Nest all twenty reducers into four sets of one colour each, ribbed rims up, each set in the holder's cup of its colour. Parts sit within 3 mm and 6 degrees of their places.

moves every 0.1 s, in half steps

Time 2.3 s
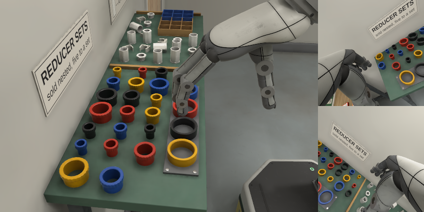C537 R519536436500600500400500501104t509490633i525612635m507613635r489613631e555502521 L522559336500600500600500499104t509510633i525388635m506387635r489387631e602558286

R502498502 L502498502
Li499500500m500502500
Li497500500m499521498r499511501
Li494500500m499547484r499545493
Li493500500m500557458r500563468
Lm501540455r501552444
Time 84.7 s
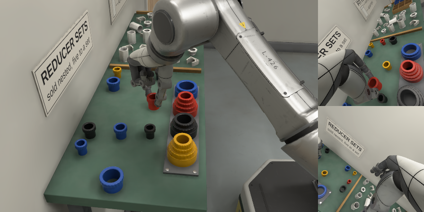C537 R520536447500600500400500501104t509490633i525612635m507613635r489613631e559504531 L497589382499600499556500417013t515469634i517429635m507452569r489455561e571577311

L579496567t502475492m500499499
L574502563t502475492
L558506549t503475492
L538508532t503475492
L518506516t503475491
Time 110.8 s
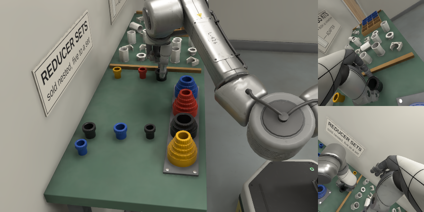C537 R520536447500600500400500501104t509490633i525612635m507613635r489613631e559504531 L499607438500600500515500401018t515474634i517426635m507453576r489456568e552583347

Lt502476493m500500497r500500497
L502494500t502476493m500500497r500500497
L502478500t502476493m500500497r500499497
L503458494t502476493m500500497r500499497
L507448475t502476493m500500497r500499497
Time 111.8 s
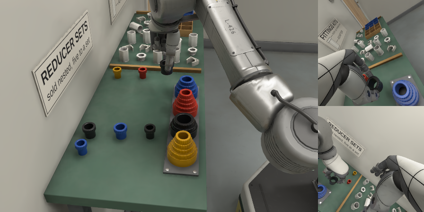C537 R520536447500600500400500501104t509490633i525612635m507613635r489613631e559504531 L503590418499600500515500401019t515474634i517426635m507452568r489454560e555575331

L523470405t502476493
L523478405t502476493
L523488405t502476493
L523498405t502476493
L523514405t502476493
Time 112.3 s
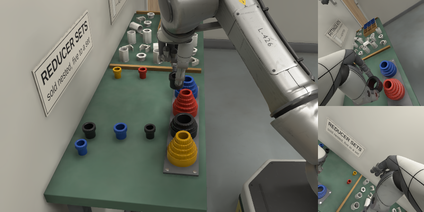C537 R520536447500600500400500501104t509490633i525612635m507613635r489613631e559504531 L509586393499600500515501401019t515474634i517426635m507452567r489454560e567572313

L521526411t502476493
L516532434t502476493
L511530458t502476493
L506520481t502476493
Lt502476493
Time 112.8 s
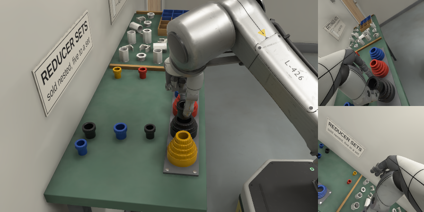C537 R520536447500600500400500501104t509490633i525612635m507613635r489613631e559504531 L512593377500600501515501401019t515474634i517426635m507452567r489454560e578575304

Lt502476493
Lt502476493
Lt502476493
Lt502476493
L502502502500496500500t502476493
L502508504500488500500t502476493
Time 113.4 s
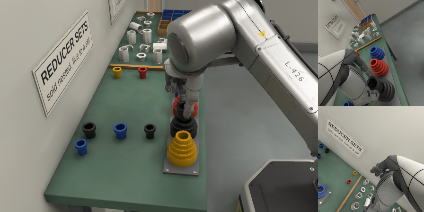C537 R520536447500600500400500501104t509490633i525612635m507613635r489613631e559504531 L512594377500600500518500402019t515474634i517426635m507452567r489454560e578575304

L502514504500478500500t502476493e510518499
L502514502500470500500t502476493e516520496
L502516502500470502500t502476493
L502520502500474502500t502476493
L502518502500484500500t501488497i501512497
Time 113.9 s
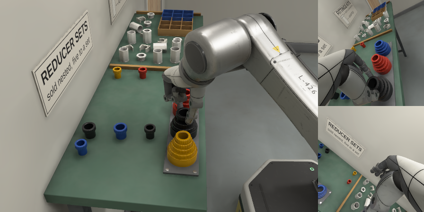C537 R520536447500600500400500501104t509490633i525612635m507613635r489613631e559503531 L512599377500600500541500409019t515474634i517426635m507452567r489454560e583579302

L502510502t500499500i500501500
Lt500501500i500499500
hold
L502498502t500501500i500499500
hold
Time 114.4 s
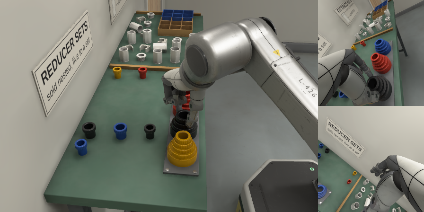C537 R520536447500600500400500501104t509490633i525612635m507613635r489613631e559503531 L512600377500600500542500409022t514476634i517423635m507452567r489454560e584580301

Lt499503500i500497500
hold
L502490502m500501503r500501502
L502478502t500500501i499499500m500501510r500502508
L496470502498500502500t500499500m500501512r500503511
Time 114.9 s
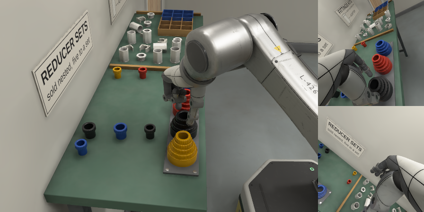C537 R520536447500600500400500501104t509490633i525612635m507613635r489613631e559503531 L512597377500600500542500409026t514479634i516420635m507453574r489456566e583579301

L484470502498502502500t500492499i500506499m500500507r500501507
L456476501499506506500t500498500i500501501m500500504r500500504
L425486499497512510500t500497500i500502500m500500501r500500501
L405498497494514515500t500503500i500499500m500500501
L395508499494516517500t500502500
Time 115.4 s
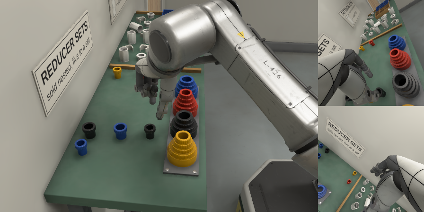C537 R520536447500600500400500501104t509490633i525612635m507613635r489613631e559503531 L494594376492600498533501406022t514476634i516422635m507453580r489457571e574576308

L395514499494516519500
L395518497494516519500
L395520497494516519500
L395520499494516519500
L415518498494512515500
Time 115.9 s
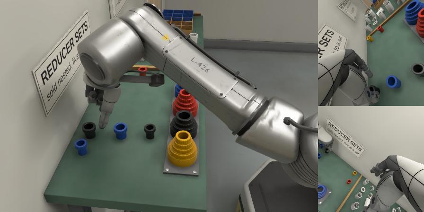C537 R520536447500600500400500501104t509490633i525612635m507613635r489613631e559503531 L465599376477597496518501402023t514477634i516422635m507453580r489457571e559573324

L441516499495508511500
L470510500497504508500
L490502499
hold
hold
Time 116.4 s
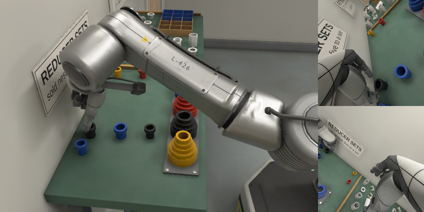C537 R520536447500600500400500501104t509490633i525612635m507613635r489613631e559503531 L458601375473596496516500401023t514477634i516422635m507453580r489457571e555571330

L502500502
L502510502
L504520502t500499500
L504522502t500498500i500501500
L502516502t501491499i501507499m500500498r500500498
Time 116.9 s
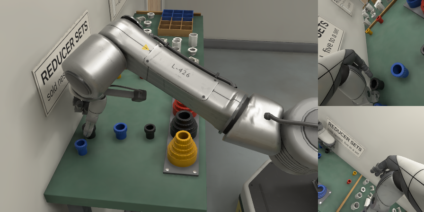C537 R520536447500600500400500501104t509490633i525612635m507613635r489613631e559503531 L458606375473596495516500401021t514475634i516423635m507453580r489457571e555573330

L502508502t500498500i500501500m500499500r500500501
L502504502t500497501i499502501m500500501r500500501
Lt500499500i500501500r500500501
Lt501487497i501512497m500500498r500500497
Lt500499500i500501500m500499500r500500499
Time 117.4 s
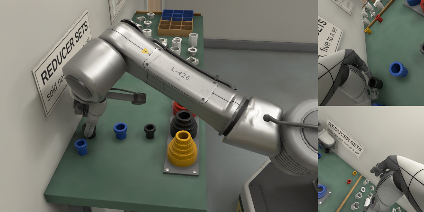C537 R520536447500600500400500501104t509490633i525612635m507613635r489613631e559503531 L458607375473596495516500401014t515470634i517427635m507453580r489457571e555574331

Lt500495499i500504500
Lt501485496i502514497m500500498r500499498
Lt502476492i503524492m500500496r500500497
L504496502t502476492r500500497
Lt502476492i504524492m500500497r500500497
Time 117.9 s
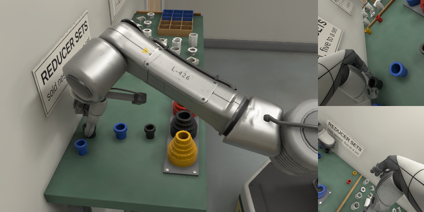C537 R520536447500600500400500501104t509490633i525612635m507613635r489613631e559503531 L458607375473596495516500401012t515469634i516428635m507453576r489456567e556574331

Lt502476492m500500497r500500497
Lt502476492m500500497r500499497
Lt502476492m500500497r500499497
Lt502476492m500500497r500499497
L502488502t502476492m500500497r500499497
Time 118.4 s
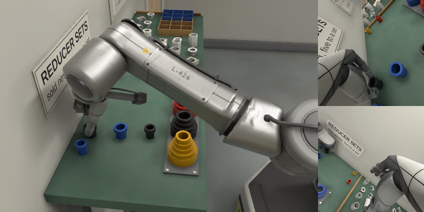C537 R520536447500600500400500501104t509490633i525612635m507613635r489613631e559503531 L458607375473596495516500401012t515469634i518428635m507452571r489455562e556574330

L504472502t502476492m500500497
L519458504t502476492m500499498r500499499
L541450503t502476492m500499498
L565450502t502476492
L587454504t502476492
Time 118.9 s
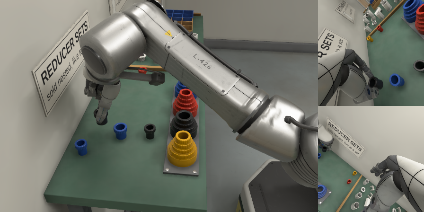C537 R520536447500600500400500501104t509490633i525612635m507613635r489613631e559503531 L468596376472596495516499401013t515469634i518428635m507451567r489454560e559573324

L601462506t502476492
L607470505t502476492
L607476505t502476492
L605482505t502476492
L603490506t502476492
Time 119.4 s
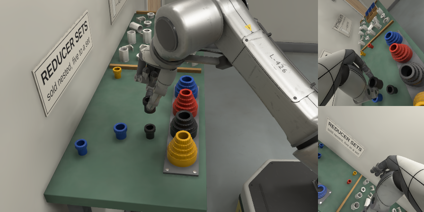C537 R520536447500600500400500501104t509490633i525612635m507613635r489613631e559503531 L493589376472596495516500401013t515469634i518428635m507451567r489454560e574575308

L601498506t502476492
L587504505t502476492
L563506502t502476492
L537506504t503476492
L516504502t503476492
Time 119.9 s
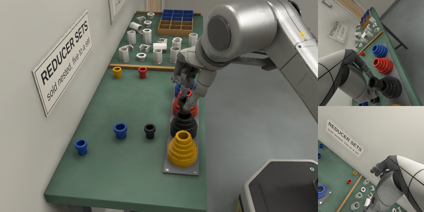C537 R520536447500600500400500501104t509490633i525612635m507613635r489613631e559504531 L513590377472596495516500401013t515469634i518428635m507451567r489454560e585577299

Lt503476492
Lt503476492
Lt503476492
L500502502500504500500t503476492
L498508500500512500500t503476492
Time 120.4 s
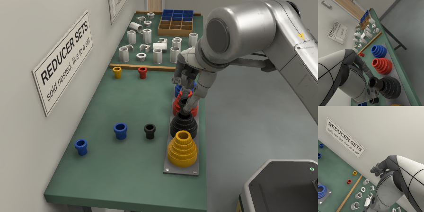C537 R520536447500600500400500501104t509490633i525612635m507613635r489613631e559503531 L513591377473596496514500401013t515469634i518428635m507451567r489454560e585577299

L498514500500522500500t503476492
L500514500500530500500t503476492
L502516500500530500500t503476492
L502518500500526500500t503476492
L502518502500516500500t501488497i501512497
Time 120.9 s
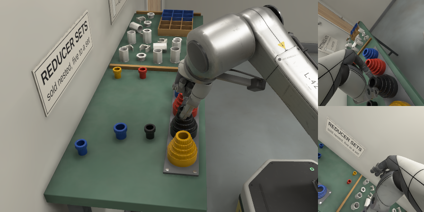C537 R520536447500600500400500501104t509490633i525612635m507613635r489613631e559503531 L512596377473596503489500401013t515469634i518428635m507451567r489454560e584578301

L502510502t500501500i500501500
L502504502498502500500i500499500
hold
Lt500500499i500499500
Lt500501500
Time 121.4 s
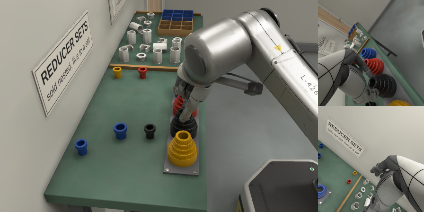C537 R520536447500600500400500501104t509490633i525612635m507613635r489613631e559503531 L512597377473596503488499401017t515471634i517425635m507451567r489454560e584579301

Lt499503500i500497500
hold
L502488502m500500501
L502474502i499499500m500501509r500502507
L492468501500496496500t500499500i499500500m499502513r500503511
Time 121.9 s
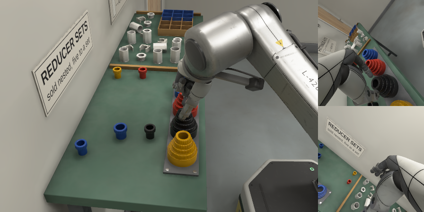C537 R520536447500600500400500501104t509490633i525612635m507613635r489613631e559503531 L512594377473596503488499401020t515474634i517422635m507453573r489456565e583578301

L478470499501490490500t500495499i500505499m499501509r500502508
L462484499502484484500t500501500i500501500m500500504r500500504
L447502496502478480500t500499500i500502500
L439520495499476476500t500494499i500506499m500500499r500500499
L439530495499476476500t500501500i499500500m500500501r500500501
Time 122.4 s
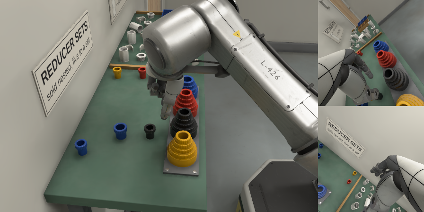C537 R520536447500600500400500501104t509490633i525612635m507613635r489613631e559503531 L501594375489599501503501400015t515470633i517426635m507453579r489456571e574574307

L449534496500478480500t499504501r500500501
L465534496501484488500
L484524498499492494500
L496510500
hold
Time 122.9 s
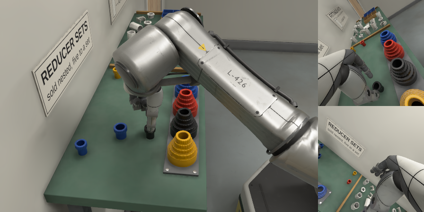C537 R520536447500600500400500501104t509490633i525612635m507613635r489613631e559503531 L493601375500600500515500401019t514474634i516424635m507453580r489456571e569575313

hold
L502500502
L500510500
L500520502t500498500i500501500
L502522502t500496500i500502500
